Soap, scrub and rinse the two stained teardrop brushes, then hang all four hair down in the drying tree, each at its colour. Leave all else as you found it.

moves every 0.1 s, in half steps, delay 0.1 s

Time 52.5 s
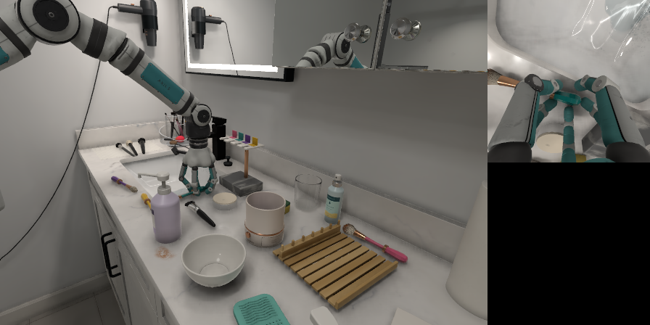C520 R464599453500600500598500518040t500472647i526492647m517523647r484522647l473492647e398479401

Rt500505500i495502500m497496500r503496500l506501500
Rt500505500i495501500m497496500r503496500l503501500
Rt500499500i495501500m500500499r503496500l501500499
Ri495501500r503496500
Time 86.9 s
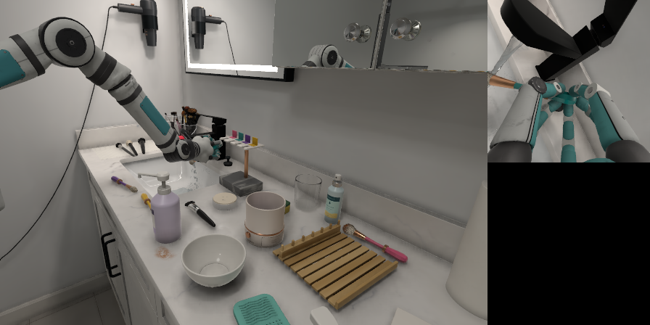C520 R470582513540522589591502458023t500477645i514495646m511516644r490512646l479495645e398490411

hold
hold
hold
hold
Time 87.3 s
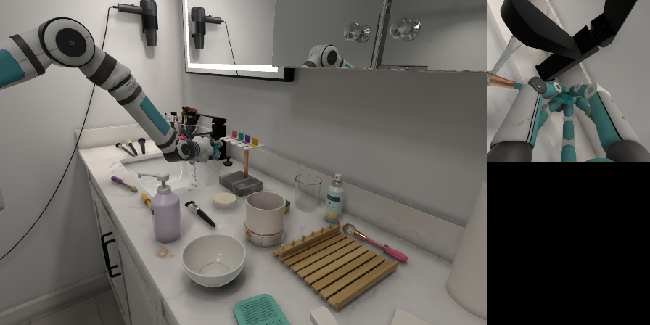C520 R470582513540522589591502458023t500477645i514495646m511516644r490512646l479495645e398490411

hold
hold
hold
hold
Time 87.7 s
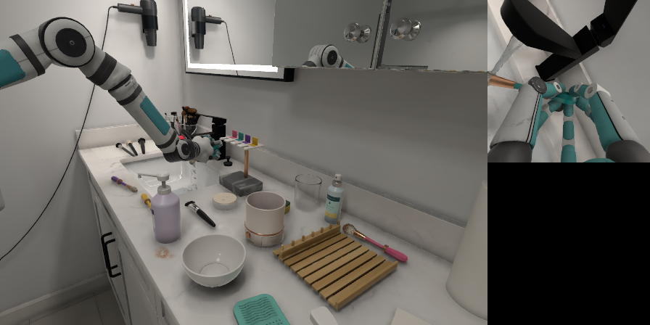C520 R470582513540522589591502458023t500477645i514495646m511516644r490512646l479495645e398490411

hold
hold
hold
hold
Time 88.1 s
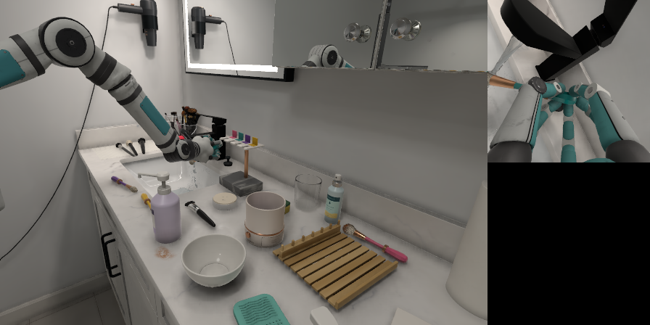C520 R470582513540522589591502458023t500477645i514495646m511516644r490512646l479495645e398490411

hold
hold
hold
hold
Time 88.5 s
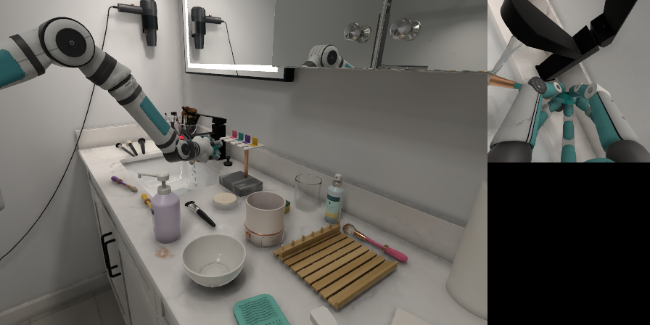C520 R470582513540522589591502458023t500477645i514495646m511516644r490512646l479495645e398490411

hold
Rt499510494i487508491m499498499r509492493l517494492
R497496496498500499500t499510494
R494488486495498496500t499510495i487507492
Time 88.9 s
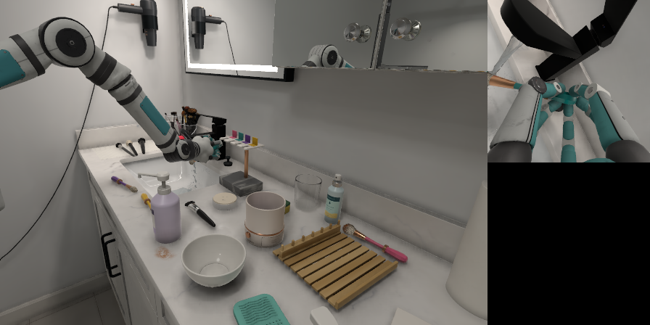C520 R470582513540523589591501458023t500478645i514495646m511516644r490512646l479496645e397490411

R488478470493498492500
R481462442486498487500
R475448419481498480500
R472436402480500477500t499511494i485508490m497496498r510490493l519493491
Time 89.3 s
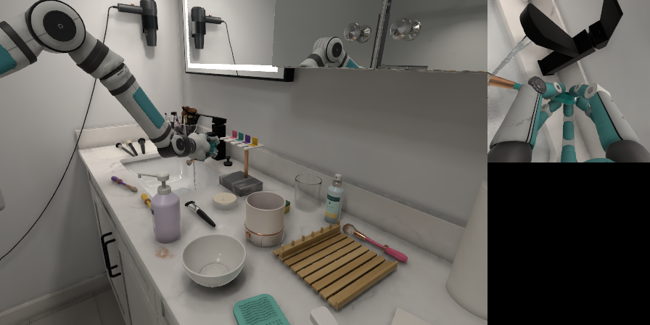C520 R466575502541527587591488460023t500478645i514495646m511517644r490512646l479496645e394478404

R477432391481502475500t499513493i483508489m496494497r512488491l521494490
R488432387484504474500t499514493i481509488m494493496r513487490l522494489
R504434386487508476500t499514493i481509487m495493496
R526438391489512472500t499513493l522493489
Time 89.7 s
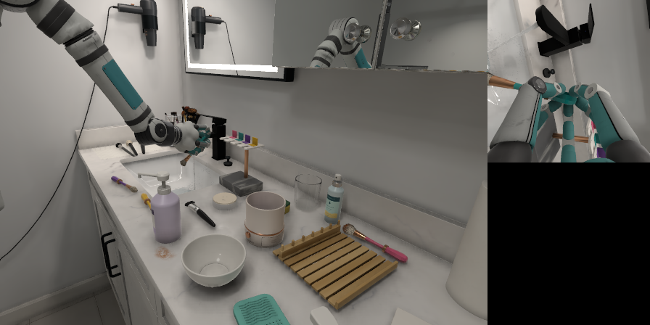C520 R464561478549529582586467460022t500478645i514495646m511516644r490512646l479496645e385461390

R549440399485514466500t499513493
R564446418476510453500t499513493
R567452439468504447500t499513493
R553464463471500455500t499513493
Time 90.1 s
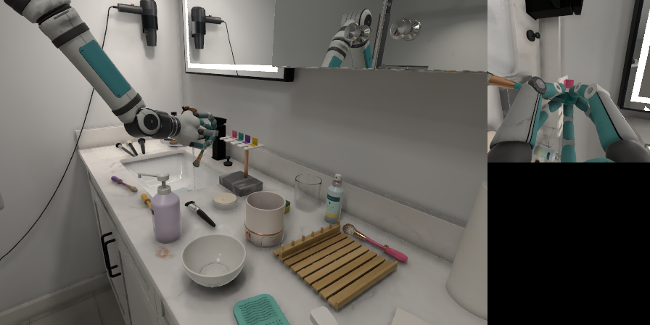C520 R477549461563523574567436463022t500478645i514495646m511516644r490512646l479496645e383455381

R534478481481500471500t499513493l522492489
R515490492491502487500t499513492
Rt499511494i484508490m497496498r511490492l519492491
Rt499509496i487507492m499498499r509492494l516493493
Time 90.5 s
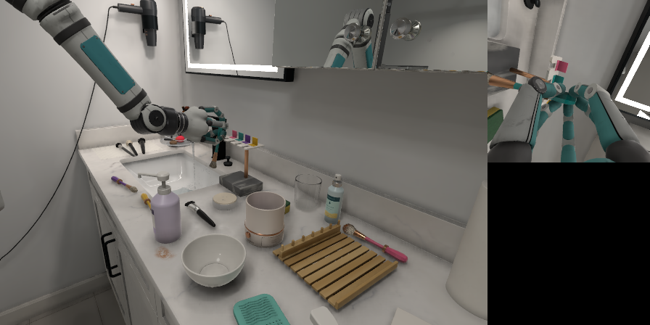C520 R481547458566522572558424470022t500478645i514495646m511516644r490512646l479496645e383455380

Rt499509496
Rt499510496
Rt499510495
hold
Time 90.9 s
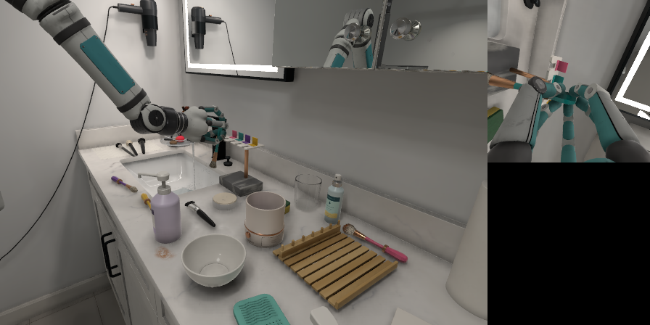C520 R481547458566522572558424470023t500478645i514495646m511517644r490512646l479496645e383455380

R496496498
hold
hold
R499498497
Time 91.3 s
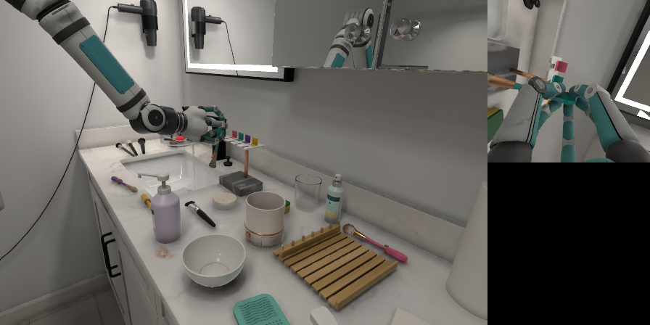C520 R481547459566522572558424470023t500478645i514495646m511517644r490512646l479496645e383455380

hold
hold
hold
hold
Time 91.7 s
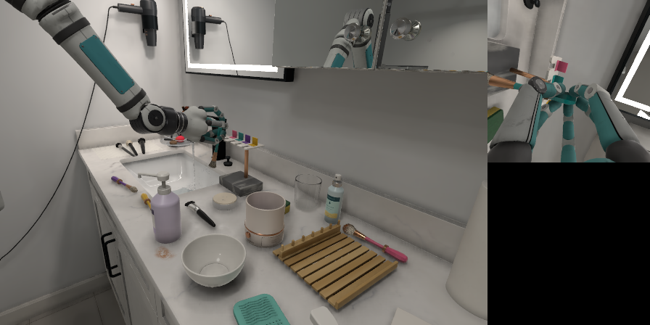C520 R481547458566522572558424470023t500478645i514495646m511517644r490512646l479496645e383455380

hold
hold
hold
hold
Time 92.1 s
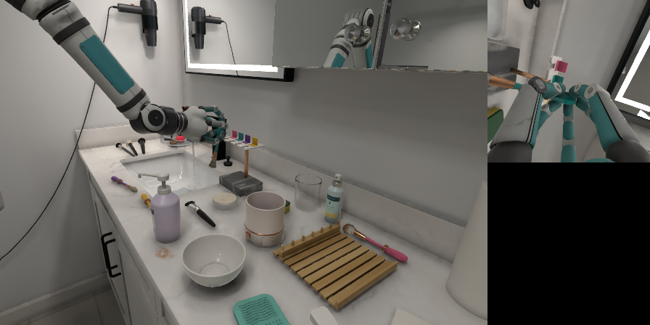C520 R481547458566522572558424470023t500478645i514495646m511517644r490512646l479496645e383455380

hold
hold
hold
hold
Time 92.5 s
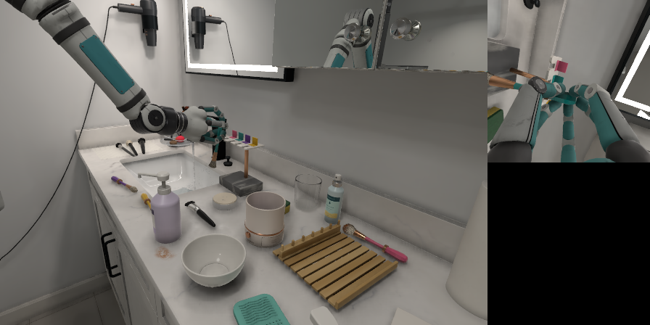C520 R481547458566522572558424470023t500478645i514495646m511517644r490512646l479496645e383455380

hold
hold
hold
hold
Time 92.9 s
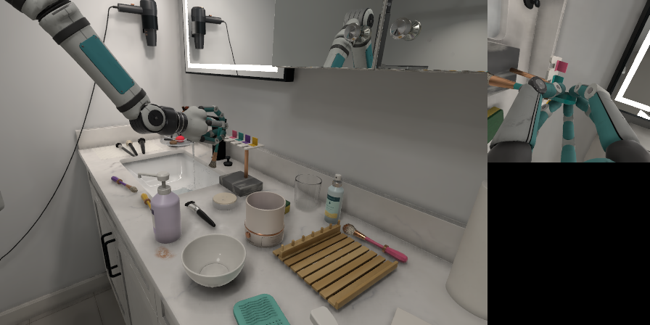C520 R481547458566522572558424470023t500478645i514495646m511517644r490512646l479496645e383455380

hold
hold
hold
hold
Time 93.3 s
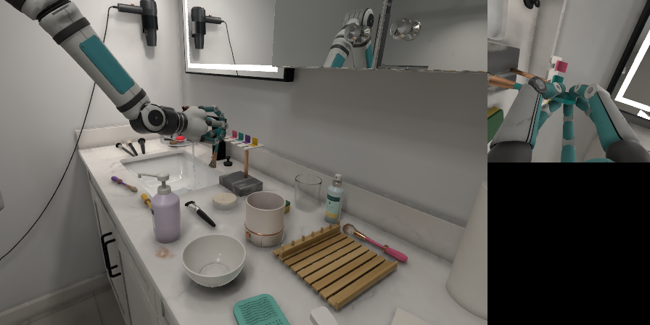C520 R481547458566522572558424470023t500478645i514495646m511517644r490512646l479496645e383455380

hold
hold
hold
hold
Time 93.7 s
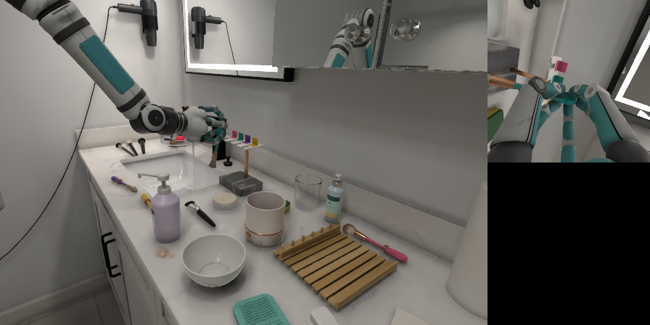C520 R481547458566522572558424470023t500478645i514495646m511517644r490512646l479496645e383455380

hold
hold
hold
hold
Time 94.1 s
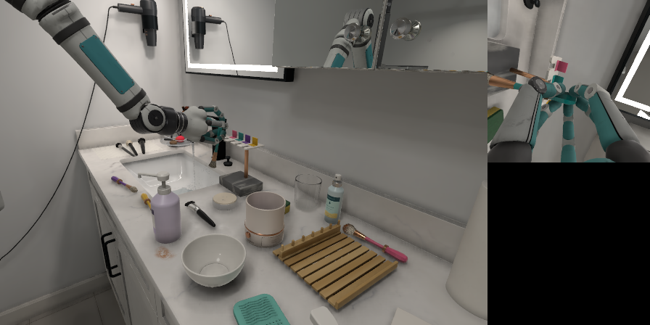C520 R481547458566522572558424470023t500478645i514495646m511517644r490512646l479496645e383455380

hold
hold
hold
hold
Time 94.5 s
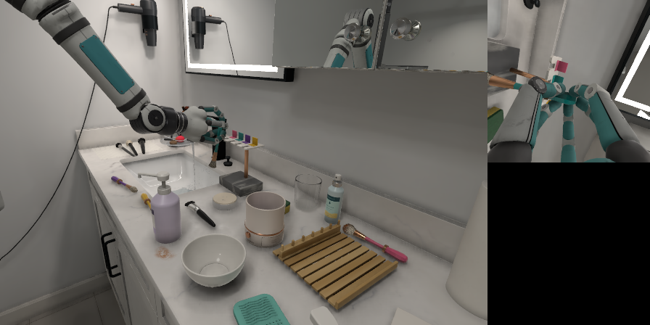C520 R481547458566522572558424470023t500478645i514495646m511517644r490512646l479496645e383455380

hold
hold
hold
hold
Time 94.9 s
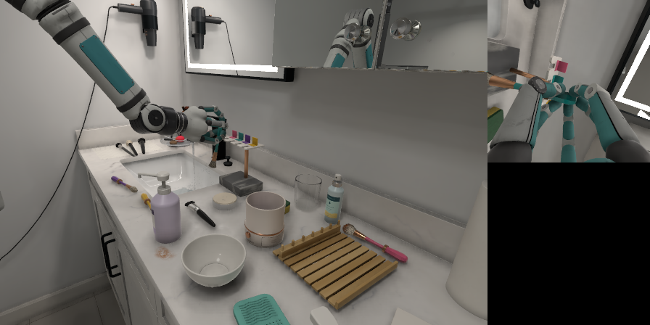C520 R481547458566522572558424470023t500478645i514495646m511517644r490512646l479496645e383455380

hold
R508500506
R522502515
R532506522
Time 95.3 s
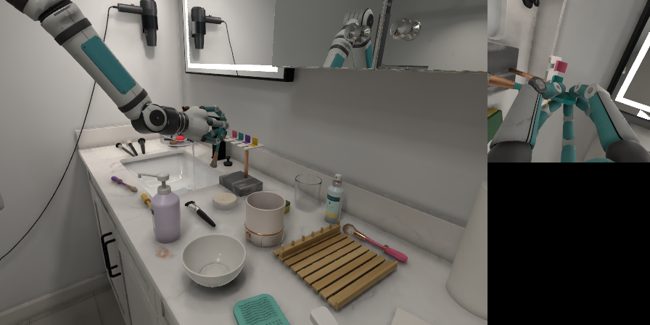C520 R483547460566522572558424470023t500478645i514495646m511517644r490512646l479496645e385456381

R535504524
R533504523
R530502521
R520504514
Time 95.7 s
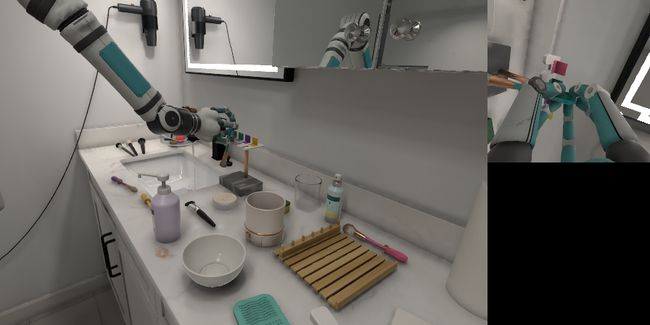C520 R491549466566522572558425470023t500478645i514495646m511517644r490512646l479496645e389461384

R512506508
R505504504t499510495i487506492r510492494
Rt499510495
Rt499510495
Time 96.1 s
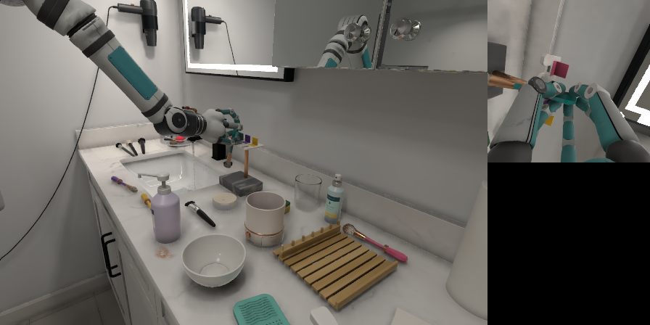C520 R493550467566522572558424470023t500478645i514495646m511517644r490512646l479496645e391462386

Rt499510495
Rt499508496i489505493r508494495l513498494
R499496497t500503499i496502498m500499500r503498498l505498498
R499494497t500499500i501500500m500501500r499500500l500499500
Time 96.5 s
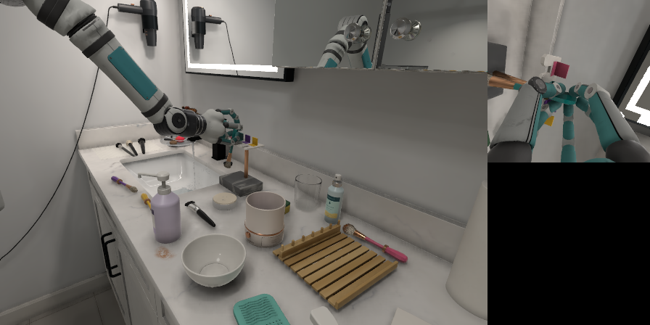C520 R493550467566522572558424470023t500478645i514495646m511517644r490513647l479497645e391462385

R498492499m500501500l500499500
R496490498t500499500i501500500m500501500r500501500l500499500
R496490498t500499500m501501500r500501500l500499500
R499488497t500498500i502500500m502502500r499503500l498498500
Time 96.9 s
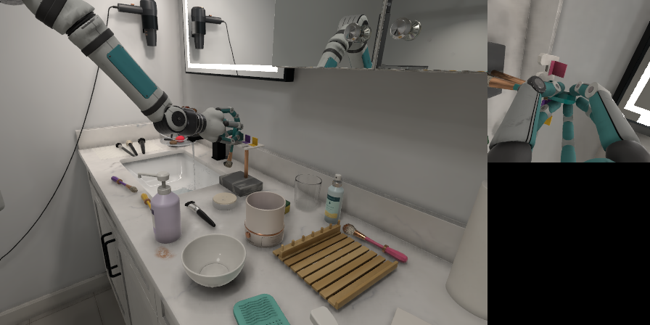C520 R493548467566522572558424470027t500475646i516494647m512518644r489514647l477496646e390462385

R499488497t500493500i508498500m505506501r496507500l494496500
R498488499t500487500i514496500m508510502r492512500l489493500
R498490499t500488501i516495500m508510502r491513500l489494501
R498490499t500494501m505506501l493496501
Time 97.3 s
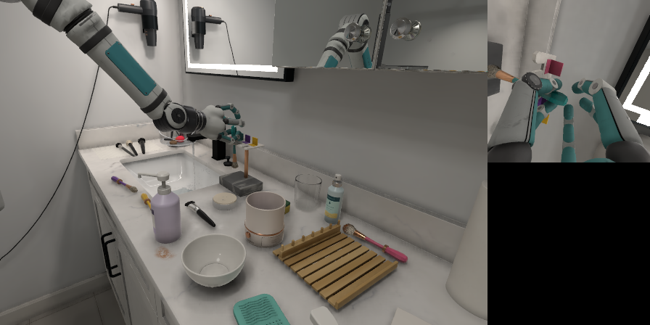C520 R493547467566522572558424470049t500464646i527491646m518526646r483523647l468490646e389461385

Rl498499501
Rt500502500
Rt500502500l501500500
hold
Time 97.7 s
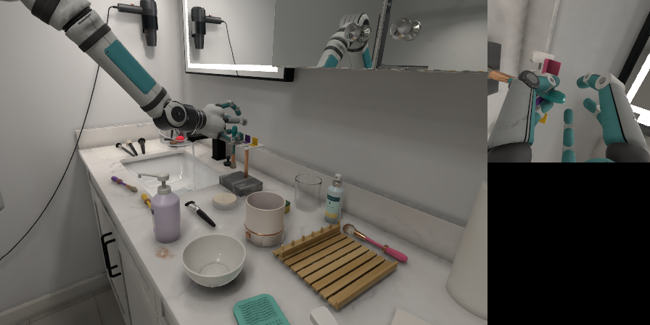C520 R493546467566522572558424470055t500464647i533489647m520528646r479529647l466489647e389461384

hold
R494484495
R489468490
R479454483
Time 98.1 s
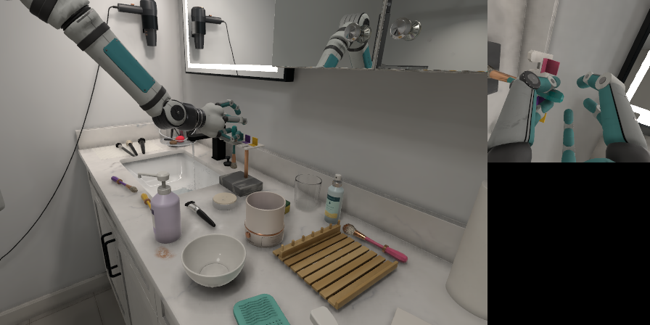C520 R492543466566522572558425469055t500464647i533489647m520528646r479529647l466489647e387459383

R468452478498498499500
R449466469491488496500
R435486464483478494500t500501500i499500500r501499500
R434502475471464491500m500499500l501500500
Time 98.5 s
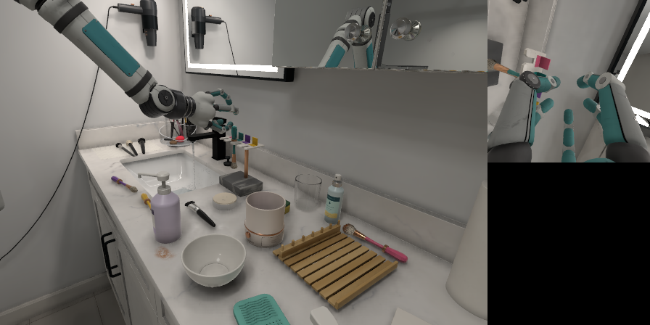C520 R482537460561525575558421479055t500465647i533489647m520528646r479529647l466489647e379451376

R441512489462454486500t500501500
R444518497457450484500t500503499i497501499m498497499r502497499l504501499
R442516501455450483500t500501500i500501500m500501500r501499500l501500500
R437514507453448482500t500501500i498501500m499499500r501498500l502501500
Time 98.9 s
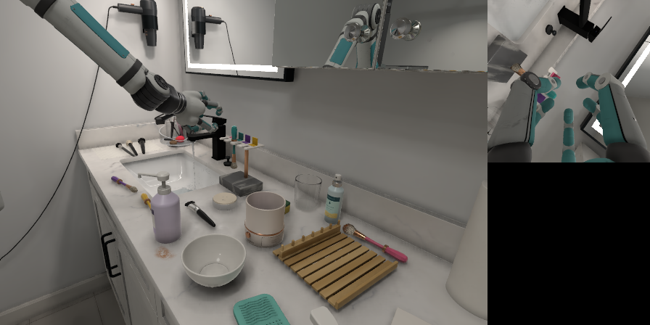C520 R468540460537543582548415523050t500467646i531490646m520527646r481526646l468490646e375449372

R431512513453448482500t500504499i494502498m497496499r504495498l505502498
R423512521451448481500t500501500i499500500m500500501r501499500l501500500
R418510527451448481500m500500501r499501500
R416508531452452479500i503499501m501501501r498503501
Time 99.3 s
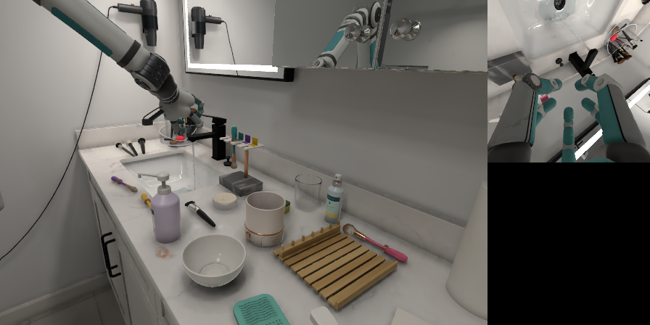C520 R452544464515567573519426564047t500468646i529491646m519526647r482525646l470490646e369447373

R419504530453460477500
R424502528454468476500
R434498521459478476500
R441498516464486474500
